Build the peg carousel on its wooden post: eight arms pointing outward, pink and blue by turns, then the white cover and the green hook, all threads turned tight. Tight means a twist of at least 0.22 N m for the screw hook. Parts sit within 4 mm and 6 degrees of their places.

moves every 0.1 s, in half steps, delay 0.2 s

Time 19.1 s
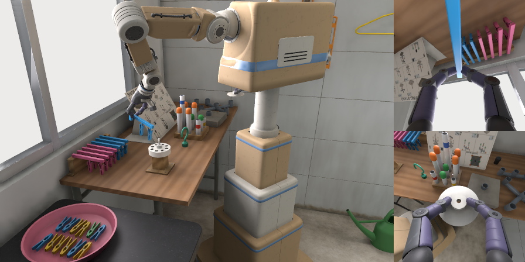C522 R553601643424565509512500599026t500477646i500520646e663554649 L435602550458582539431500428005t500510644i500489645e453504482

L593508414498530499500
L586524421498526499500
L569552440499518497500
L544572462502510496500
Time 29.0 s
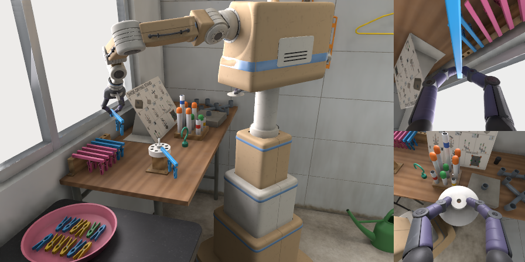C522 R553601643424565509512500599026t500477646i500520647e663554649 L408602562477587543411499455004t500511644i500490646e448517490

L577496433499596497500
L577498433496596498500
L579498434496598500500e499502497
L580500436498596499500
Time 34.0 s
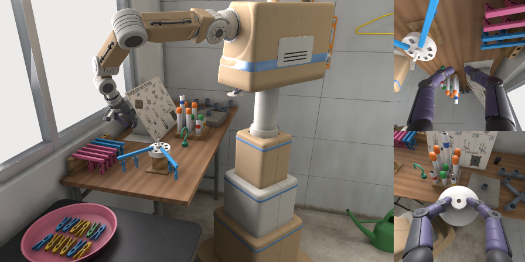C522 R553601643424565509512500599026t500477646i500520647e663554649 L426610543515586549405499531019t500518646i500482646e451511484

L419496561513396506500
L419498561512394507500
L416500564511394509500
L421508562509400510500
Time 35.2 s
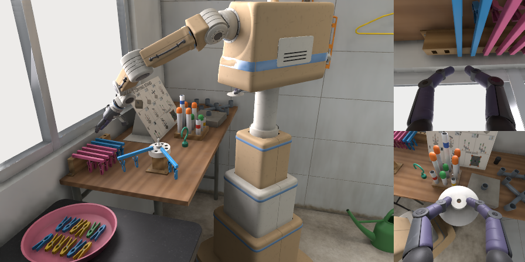C522 R553601643424565509512500599026t500477646i500520647e663554649 L386627571436575519472500404019t500519646i500482646e448543510

hold
L503496499500500500500
hold
L504498500
L504514500
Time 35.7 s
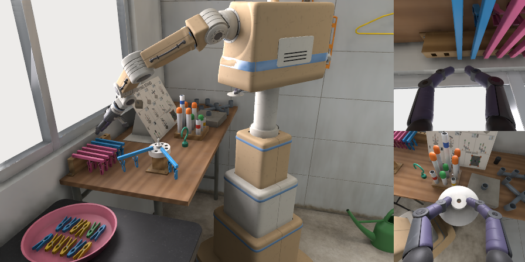C522 R553601644424565509512500599026t500477646i500520647e663554649 L386628571436575518473500404019t500519646i500482646e449544512

L504528500
L505534498
L505534498
L503528499502498501500
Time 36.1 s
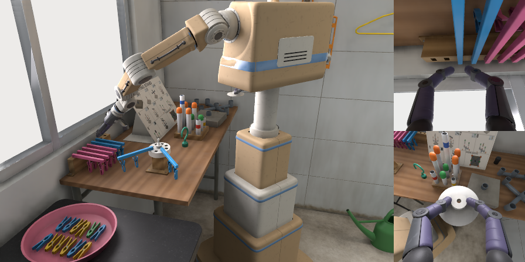C522 R553601644424565509512500599026t500477646i500520647e663554649 L386632571436575518473500404019t500519646i500482646e450546513

L504520500t500495500i500505500
L503510499
L503500499t500495500
L503496499t500501500i500505500
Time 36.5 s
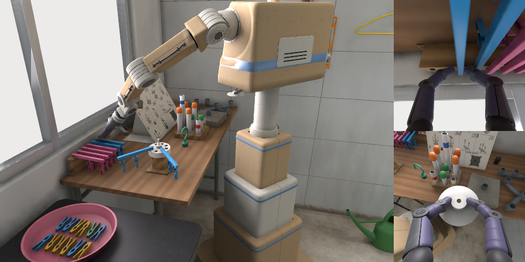C522 R553601644424565509512500599026t500477646i500520647e663554649 L387638571436575518473501404015t500516646i500484647e452550516

Li500505500
Li500505500
Lt500493498i500508497
Lt500479491i500526485
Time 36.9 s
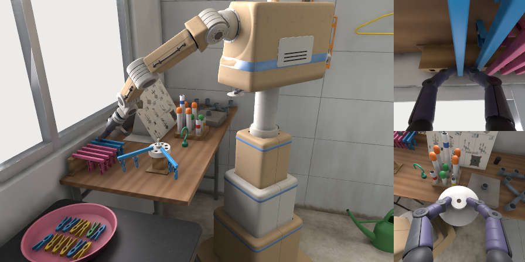C522 R553601644424565509512500599026t500477646i500520647e663554649 L387639571436574518473501404010t500516646i500489647e452550516

Lt500468482i500540470
Lt500467479i500543465
L503492499t500467479i500544465
L504476500
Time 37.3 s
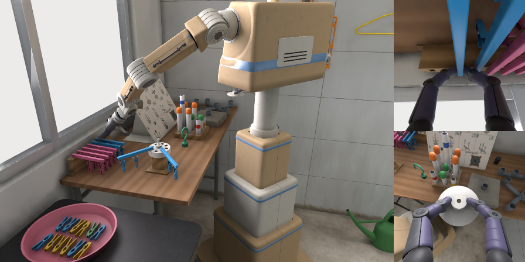C522 R553601644424565509512500599026t500477646i500520647e663554649 L386639571436574518473501404005t500513645i500491646e452550516

L505456498
L505430498
L503406499
L502386494
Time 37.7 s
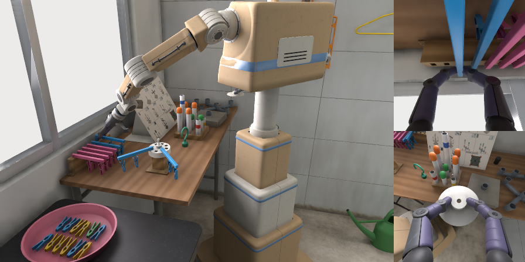C522 R553601644424565509512500599026t500477646i500520647e663554649 L387633571436574518473501404005t500512645i500491646e451548514

L504376486498498499500e480434465
L510390465498490499500e486438468
L517416440498480499500
L525454411499472497500
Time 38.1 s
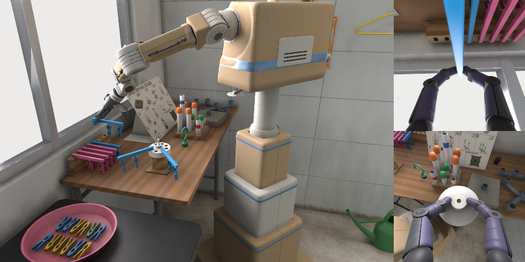C522 R553601644424565509512500599026t500477646i500520647e663554649 L387610569435574517474500403004t500512645i500491646e447536505

L530480389500466496500
L533494382500462496500
L534496386500462496500
L528498410499470497500
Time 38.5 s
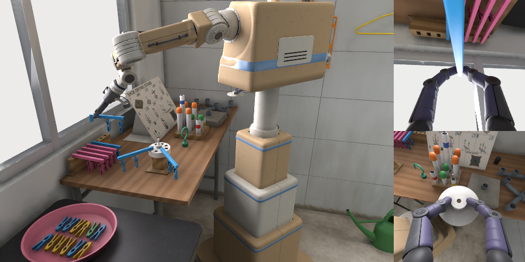C522 R553601643424565509512500599026t500477646i500520647e663554649 L392602549435576504494501400004t500512645i500491646e447526496

L520498433499478497500
L511498463499488497500
L506498487
hold
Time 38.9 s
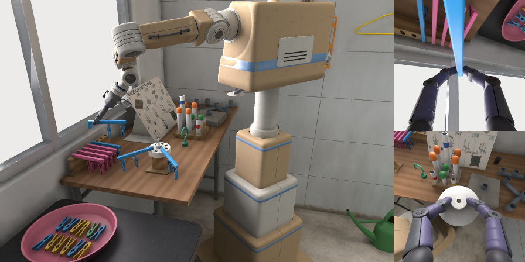C522 R553601643424565509512500599026t500477646i500520647e663554649 L397602532436577492513500401004t500512645i500491646e448519490

hold
hold
B500494499
B499485497
B497474495
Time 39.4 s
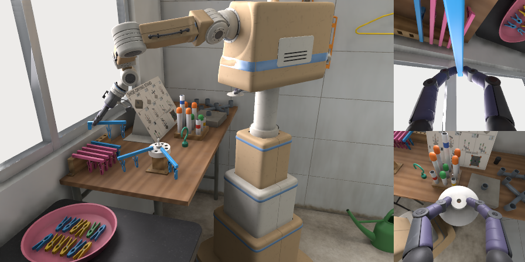C522 R553601644424565509512500599026t500477646i500520647e663554649 L397602531437577491514500401004t500512645i500491646e448519490

B496463493
B496454491
B495447489
B494441488
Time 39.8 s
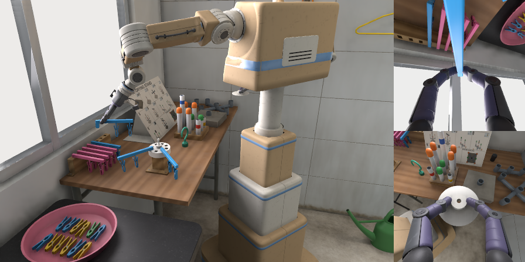C522 R563601648425565510513500599026t500477646i500520647e674554652 L405602538437577492513500401004t500512645i500491646e456519496

B494437488
B494436488
B493436487
B493437487
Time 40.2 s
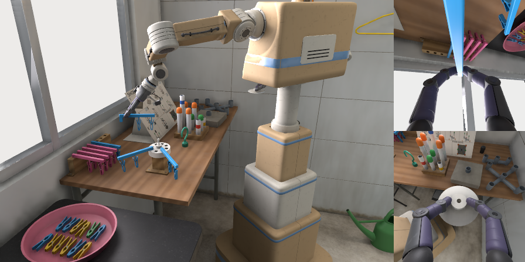C522 R588601660425565512516500599026t500477646i500520647e698554660 L427602555436577494510500400004t500512645i500491646e476519512

B494442488
B495447490
L501498498 B496456492
B497465493
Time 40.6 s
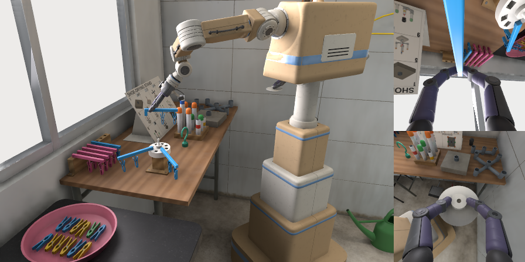C522 R615601672425565515520500598026t500477646i500520647e725554668 L451602573436577496506500400004t500512645i500491646e498519527

B498475495
B498485497
hold
hold
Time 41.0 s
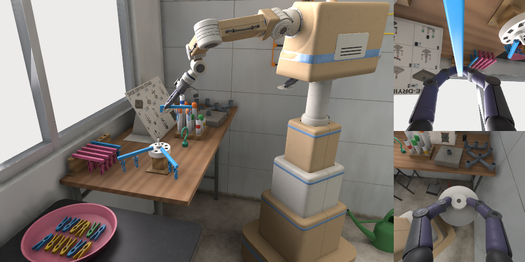C522 R632601679426565517522500598026t500477646i500520647e741554672 L465601583436577497504500400004t500512645i500491646e511519536

hold
hold
hold
hold
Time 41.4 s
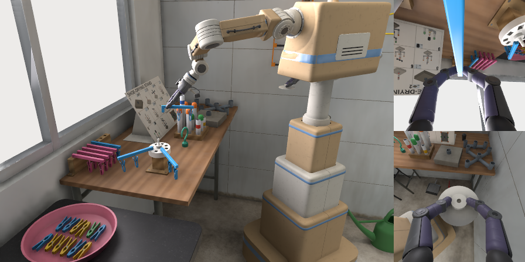C522 R632601678426565517522500598026t500477646i500520647e742554672 L466602583436577498504500400004t500512645i500491646e512519537

hold
hold
hold
hold
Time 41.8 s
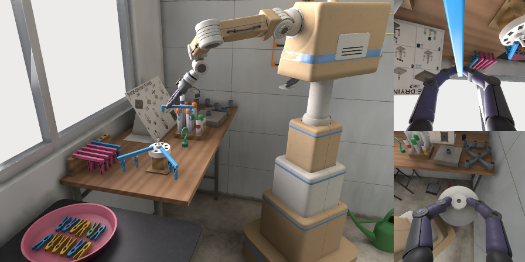C522 R633601679426565517522500598026t500477646i500520647e742554672 L466602584436577498504500400004t500512645i500491646e512519537

L506496481500494500500
L510496456501486498500
L514496428501478498500
L516496407501472498500
L520496393500468496500
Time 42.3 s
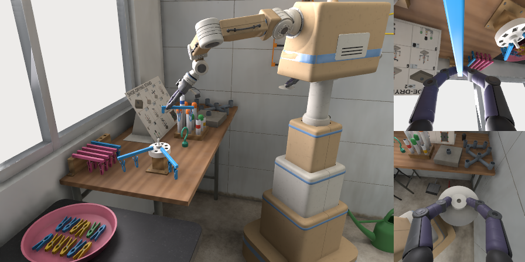C522 R632601679426565517522500598026t500477646i500520647e742554672 L467602579437577495509500400004t500512645i500491646e512517536

L520500387500464496500
L518516397501466498500
L515538413503472499500
L511564439503478499500
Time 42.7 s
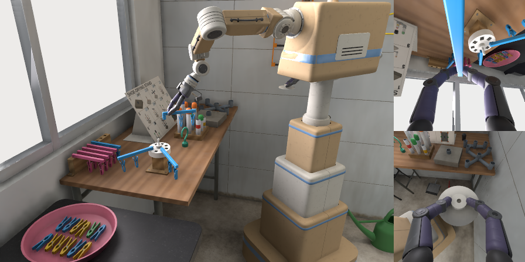C522 R632601678426565517522500598026t500477646i500520647e742554672 L470602557441579481531500405004t500512645i500491646e514508531

L507580464504484500500
L504570485504492502500i500544464
L504546495502496501500
L504522500
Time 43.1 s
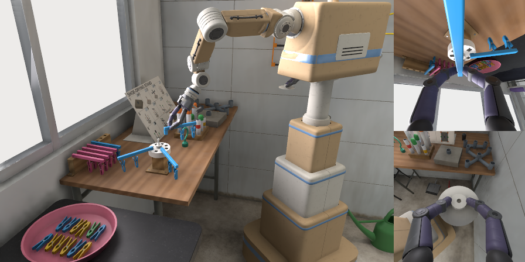C522 R632601679426565517522500598026t500477646i500520647e742554672 L472615544446580473547502412004t500512645i500491646e514512531

L504506500
hold
hold
hold
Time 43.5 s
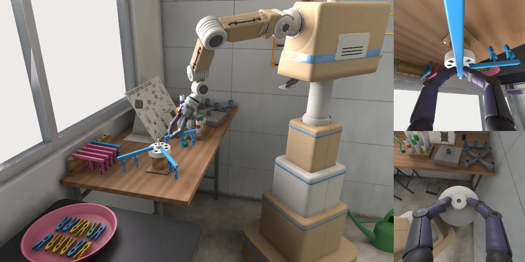C522 R632601679426565517522500598026t500477646i500520647e742554672 L472622543446580473548503413004t500512645i500491646e514517532

L503498499503500499500
L501500498507500499500
L500502496509502499500
L500502496510502498500
L502502496
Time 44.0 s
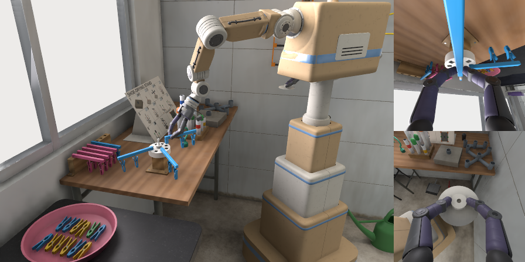C522 R632601679426565517522500598026t500477646i500520647e742554672 L472623543447581474548504413004t500512645i500491646e514516532

L503504499
L504508500
L503508499
L503508499
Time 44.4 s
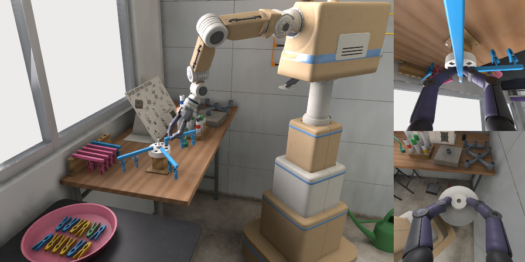C522 R632601679426565517522500598026t500477646i500520647e742554672 L472624543447582478548508412004t500512645i500491646e514515531

L504508502
L504506502
hold
hold
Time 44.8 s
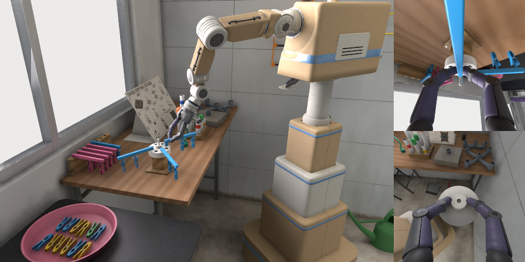C522 R632601679426565517522500598026t500477646i500520647e742554672 L472627543447582478548508412004t500512645i500491646e514517532

hold
L503502499
L503508499t500475486i500536475
L503510499t500491497i500514494
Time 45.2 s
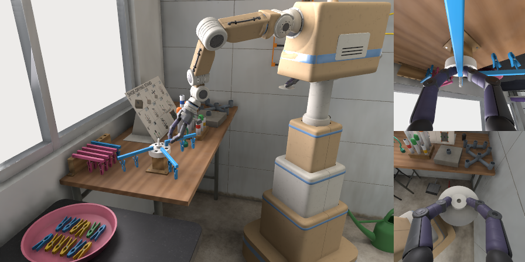C522 R632601679426565517522500598026t500477646i500520647e742554672 L472627543447582478548508412004t500512645i500491646e514518532

L504508500t500501500i500499500
Lt500503500i500497500
L503498499t500504500i500496500
hold
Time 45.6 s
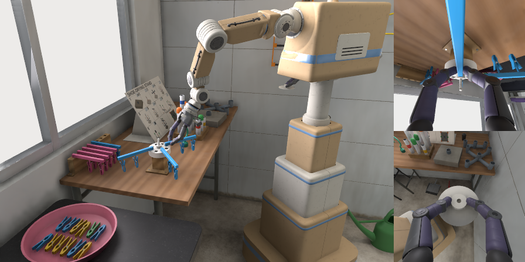C522 R632601679426565517522500598026t500477646i500520647e742554672 L472630543447582478548507412007t500514646i500490646e514520532

L503494499t500502500
L503476499498504499500t500499500i500496500
L503454499496508498500t500499500
L503428497493512495500
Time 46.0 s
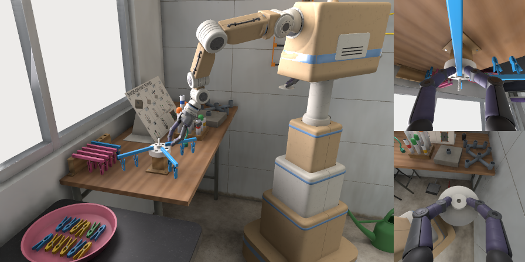C522 R632601679426565517522500598026t500477646i500520647e742554672 L472630543447582478548508412015t500518646i500486647e514520532

L504416491492514492500t500501500
L507424479495514491500i500499500
L512444466498512488500t500502500
L517470444503510484500
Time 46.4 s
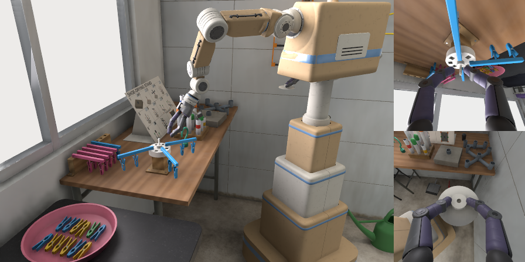C522 R632601679426565517522500598026t500477646i500520647e742554672 L472617542448583479541503409017t500517646i500483646e515508530

L521488426507510479500
L523494410508512475500
L526494403509512473500
L524494419508510475500
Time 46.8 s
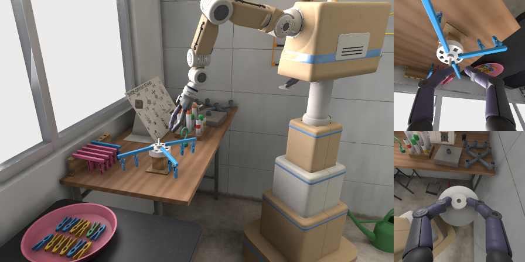C522 R632601679426565517522500598026t500477646i500520647e742554672 L475610532456589484533500406020t500519646i500482646e518494528

L518494442505508483500
L511496470504504491500
hold
hold
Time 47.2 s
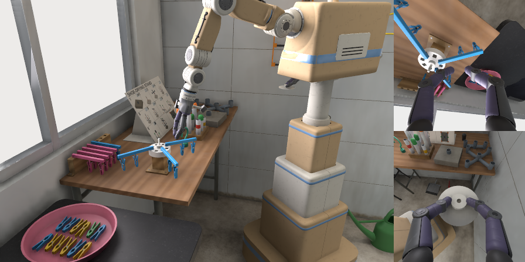C522 R632601678426565517522500598026t500477646i500520647e742554672 L480610515471595492526500403020t500519646i500482646e520490526

hold
L503496499
B499503497
B497509492
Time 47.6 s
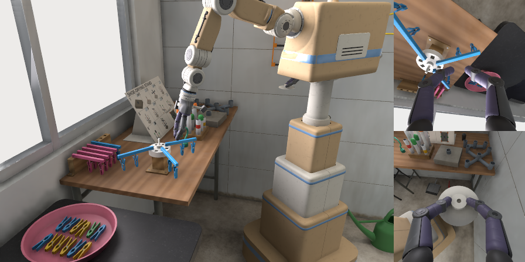C522 R632601679426565517522500598026t500477646i500520647e742554672 L480610514472596493526500403020t500519646i500482646e520490526

B495515487
B493521482
B491527477
B490533472
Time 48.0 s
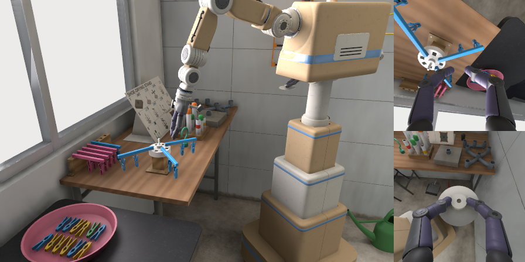C522 R632601676426565519525500597026t500477646i500520647e741554668 L475610515472596493523500403020t500519646i500482646e516490526

B488537468
B487541464
B486545461
B486548458
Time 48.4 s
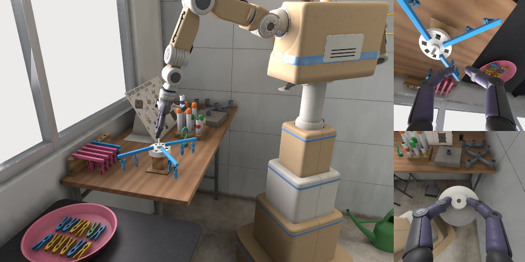C522 R628601666428565525533500594026t500477646i500520647e737554650 L458610520472596496514500401020t500519646i500482646e502490527

B485551456
B484554454
B483554454
B484553454
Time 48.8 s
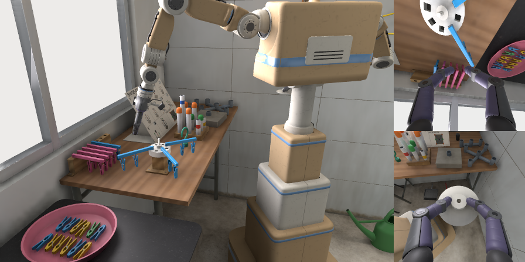C522 R622601653432565534545500590026t500477646i500520647e729554624 L435610529471596500502500400020t500519646i500482646e480490531

B485552456
B485549458
B485548458
B487544462
